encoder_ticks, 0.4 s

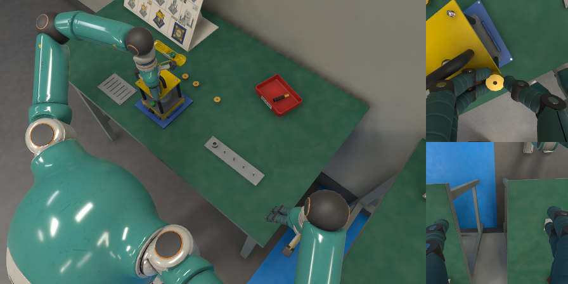R joints 115 127 -55 119 122 -108 -62, 322 -427 203, 1 1 -100, 0 100 1, 126, tips 0 -75 146, 12 74 147, -12 74 147. L joints 133 76 -71 120 -65 98 -49, 418 164 152, 0 1 -100, -58 -82 0, 14, tips 0 16 144, 12 -15 145, -12 -17 146. Torso joints 322. Base. Camera 97 -376 968, 33 31 -89, 65 -76 -2
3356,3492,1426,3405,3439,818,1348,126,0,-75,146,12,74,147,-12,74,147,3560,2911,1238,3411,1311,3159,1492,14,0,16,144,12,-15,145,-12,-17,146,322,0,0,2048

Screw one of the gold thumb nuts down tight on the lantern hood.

3356,3492,1426,3405,3439,818,1348,126,0,-75,146,12,74,147,-12,74,147,3574,2912,1221,3408,1315,3153,1724,19,0,18,144,12,-17,146,-12,-19,146,322,0,0,2048
